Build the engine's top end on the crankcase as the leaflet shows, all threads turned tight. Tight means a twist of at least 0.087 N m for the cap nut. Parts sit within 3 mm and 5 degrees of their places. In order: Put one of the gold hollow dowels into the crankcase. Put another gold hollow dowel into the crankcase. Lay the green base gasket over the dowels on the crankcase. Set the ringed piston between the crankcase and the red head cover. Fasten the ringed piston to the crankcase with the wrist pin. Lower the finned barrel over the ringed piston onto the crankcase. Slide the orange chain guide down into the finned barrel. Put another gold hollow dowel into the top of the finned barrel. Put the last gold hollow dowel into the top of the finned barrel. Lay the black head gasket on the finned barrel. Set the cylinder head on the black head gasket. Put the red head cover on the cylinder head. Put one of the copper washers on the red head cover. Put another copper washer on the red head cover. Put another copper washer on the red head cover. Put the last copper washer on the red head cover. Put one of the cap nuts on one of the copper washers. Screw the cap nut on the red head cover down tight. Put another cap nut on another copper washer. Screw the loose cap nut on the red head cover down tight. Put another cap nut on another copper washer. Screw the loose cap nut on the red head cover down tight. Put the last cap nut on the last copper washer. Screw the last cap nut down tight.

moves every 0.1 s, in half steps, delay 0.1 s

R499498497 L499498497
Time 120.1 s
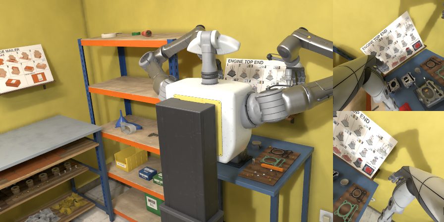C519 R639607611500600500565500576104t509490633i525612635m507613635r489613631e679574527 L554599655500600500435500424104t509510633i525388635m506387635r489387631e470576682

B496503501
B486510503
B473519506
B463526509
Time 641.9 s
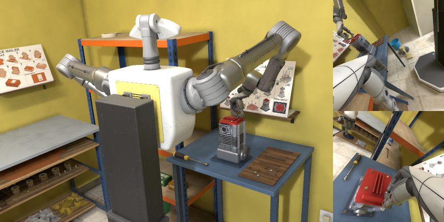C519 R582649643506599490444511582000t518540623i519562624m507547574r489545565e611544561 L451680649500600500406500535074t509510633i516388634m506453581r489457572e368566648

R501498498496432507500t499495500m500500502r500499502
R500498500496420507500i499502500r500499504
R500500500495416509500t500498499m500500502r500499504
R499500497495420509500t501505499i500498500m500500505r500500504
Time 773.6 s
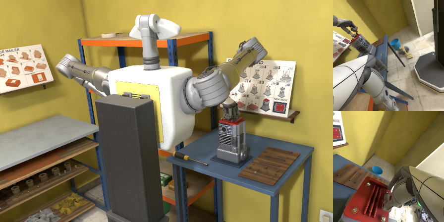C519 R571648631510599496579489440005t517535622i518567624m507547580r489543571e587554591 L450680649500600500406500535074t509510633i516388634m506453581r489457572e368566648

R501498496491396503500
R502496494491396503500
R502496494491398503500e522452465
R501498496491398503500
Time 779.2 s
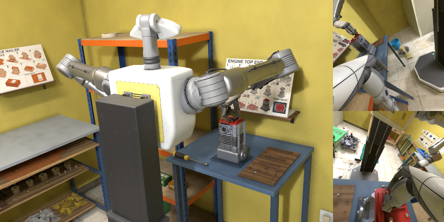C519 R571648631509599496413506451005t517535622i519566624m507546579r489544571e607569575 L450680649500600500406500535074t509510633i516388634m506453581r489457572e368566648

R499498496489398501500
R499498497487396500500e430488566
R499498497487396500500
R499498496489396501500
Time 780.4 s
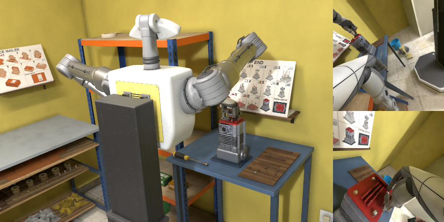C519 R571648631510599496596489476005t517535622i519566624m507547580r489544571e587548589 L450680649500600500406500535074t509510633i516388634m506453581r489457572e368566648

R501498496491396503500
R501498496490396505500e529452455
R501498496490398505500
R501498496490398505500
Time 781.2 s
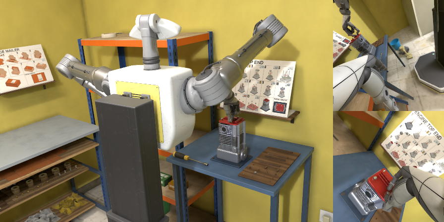C519 R571649630511599496531501595002t517537622i519564624m507547580r489544571e601533568 L451680649500600500406500535074t509510633i516388634m506453581r489457572e368566648

Rt501504500i500499499
R499498497502518501500t501505500i500500499
R499500496506548500500t501505500
R499500496509574499500t500502499i500498499e477526545
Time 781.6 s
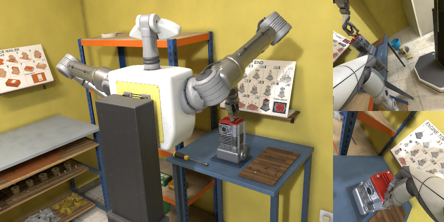C519 R571648631511599496524501597000t518541622i519562624m507547580r489544571e602533567 L450680649500600500406500535074t509510633i516388634m506453581r489457572e368566648

R501500498509592497500t500504498i501494498m500500498r500500499
R498502499510602495500m500500497r500500497
R498500499510604495500t501505498m500500497
R498500499510604495500t501507498i501494498m500500497r500500497e452540562
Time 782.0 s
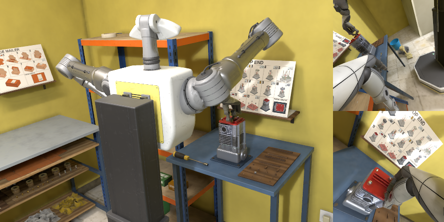C519 R571648630510599496583494555000t518541622i519561623m507547578r489544569e594541581 L450680649500600500406500535074t509510633i516388634m506453581r489457572e368566648

R499502497511604493500t501508497m500500497r500500497
R499500497511604493500t501509496i501494497m500500497r500500497
R499502497510602495500t501510496i501493497m500500497r500501497
R501502498510602495500t501510496i501492496m500500497
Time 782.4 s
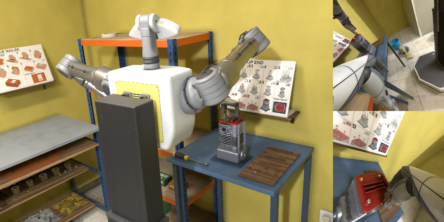C519 R571648630511599496597489480000t518541622i519561624m507547574r489544565e587551590 L450680649500600500406500535074t509510633i516388634m506453581r489457572e368566648

R501502498512604495500t501511496i501490496m500500497r500501498
R501502498512604495500t501512495i502490495m500501497r500501498e501550511
R501502498512602495500e498530508
R501502498512602495500t501513495i502489494m500501498r500501498
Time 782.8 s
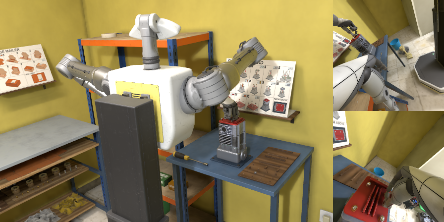C519 R571648631511599496554490417000t518541622i519561624m507547570r489545563e587559592 L450680649500600500406500535074t509510633i516388634m506453581r489457572e368566648

R503502499512604495500e522534490
R503502499511604497500
R503502499511604497500
R503502497512604495500
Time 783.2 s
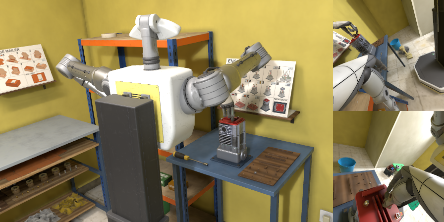C519 R571648631511599495480498402000t518542623i519561623m507548569r489546561e595565587 L450680649500600500406500535074t509510633i516388634m506453581r489457572e368566648

R503502497512604495500
R503502497512604495500t502513494i502489495m500501499r500501499
R503502497511604497500
R503502497511604497500
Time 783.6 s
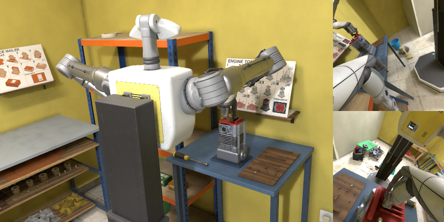C519 R571648631512599495417507445000t518541623i519561623m507549568r489547561e608567573 L450680649500600500406500535074t509510633i516388634m506453581r489457572e368566648

R503502497511604497500
R503500497511604497500
R504500495511602497500
R502500494511590497500
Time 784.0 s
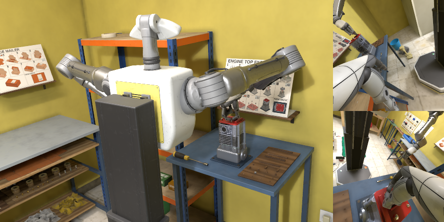C519 R571648631511599495403512520000t518541623i519561623m507549568r489547560e618561556 L451680649500600500406500535074t509510633i516388634m506453581r489457572e368566648

R501500496509572499500t502511495i502491496
R501500496506548500500t501505498i501496498
R501500496504526501500t500500499i500501500
R499500496502512501500t500499500
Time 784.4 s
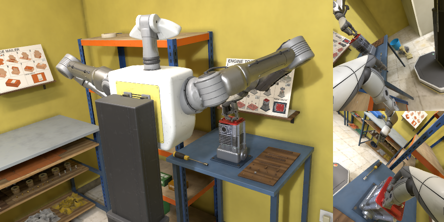C519 R571648631510599496422511562000t518541623i520561623m507549568r489547560e619554552 L450680649500600500406500535074t509510633i516388634m506453581r489457572e368566648

Rt500499500
R501498496t500498500i500502500
Rt499497500i499503500
Rt499494500i499506500m500499502r500499502
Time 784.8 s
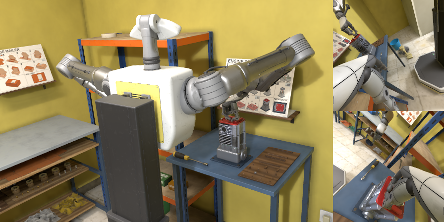C519 R572648631510599496424511564000t518540622i519562623m507549568r489547560e619553551 L451680649500600500406500535074t509510633i516388634m506453581r489457572e368566648

Rt499496500i499504500m500498507r500497506
R499500497497480501500m500498508r500497507
R499500497495452503500m500499508r500498507
R501498498493426502500m500500505r500499505
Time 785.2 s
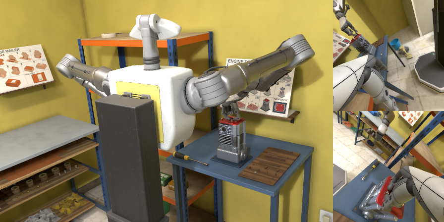C519 R571649631510599495417511555006t517535622i518567623m507547575r489544567e620558552 L450680649500600500406500535074t509510633i516388634m506453581r489457572e368566648

R501498498491408503500
R498498499488400505500m500500502r500500502
R498498499488398505500
R496498499489396503500m500500502
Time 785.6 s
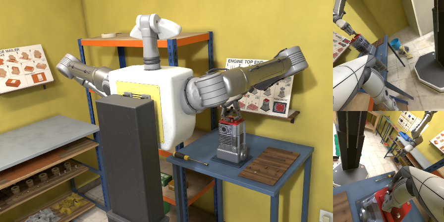C519 R572648631510599496401509488006t517535622i518567623m507546579r489543571e614568566 L451680649500600500406499535074t509510633i516388634m506453581r489457572e368566648

R497496497489396503500
R497496497487396502500e428502586
R499498497487396500500
R499498497489396501500
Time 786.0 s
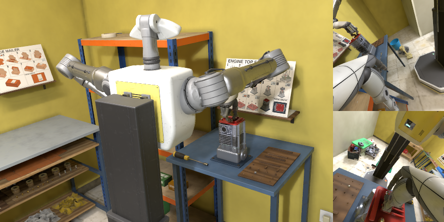C519 R571648631509600496439503421006t517535622i518567623m507546580r489544571e601568582 L450680649500600500406500535074t509510633i516388634m506453581r489457572e368566648

R499498496489396501500
R500498494487396500500
R499498496489396501500e448466536
R501496496489396501500
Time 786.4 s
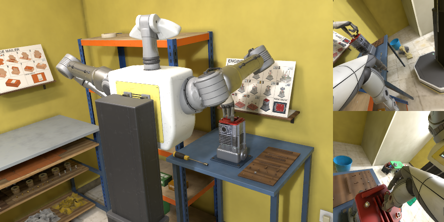C519 R571649631509599496513495401006t517535622i518567623m507546580r489544571e590563590 L450680649500600500406500535074t509510633i516388634m506453581r489457572e368566648

R502496494489396501500
R501496496491396501500
R501498496491396501500
R501498496489396503500
